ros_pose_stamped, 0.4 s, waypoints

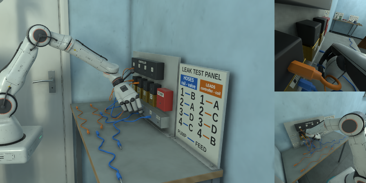R 716 109 43, 40 9 -91, 24 -97 0, 0, tips 21 53 155, 26 78 159, 10 64 89, -14 61 79, -31 60 72. Base. Camera 545 -1131 436, 12 97 -21, 99 -12 2
pose: {position: {x: 0.7164, y: 0.1092, z: 0.0430}, orientation: {x: -0.971, y: -0.116, z: -0.209, w: 0.023}}
gripper: {position: 0.0000}
thumb: {thumb_x: 0.0211, thumb_y: 0.0534, thumb_z: 0.1549}
index: {index_x: 0.0259, index_y: 0.0779, index_z: 0.1585}
middle: {middle_x: 0.0096, middle_y: 0.0643, middle_z: 0.0886}
ring: {ring_x: -0.0140, ring_y: 0.0610, ring_z: 0.0792}
little: {little_x: -0.0314, little_y: 0.0596, little_z: 0.0719}
base: {forward: 0.0000, left: 0.0000, turn_left: 0.000}

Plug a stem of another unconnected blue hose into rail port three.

pose: {position: {x: 0.7302, y: 0.1124, z: 0.0477}, orientation: {x: -0.965, y: -0.118, z: -0.234, w: 0.026}}
thumb: {thumb_x: 0.0286, thumb_y: 0.0823, thumb_z: 0.1370}
index: {index_x: 0.0328, index_y: 0.0488, index_z: 0.1374}
middle: {middle_x: 0.0096, middle_y: 0.0638, middle_z: 0.0892}
ring: {ring_x: -0.0144, ring_y: 0.0608, ring_z: 0.0795}
little: {little_x: -0.0309, little_y: 0.0596, little_z: 0.0718}
base: {forward: 0.0002, left: 0.0001, turn_left: 0.000}
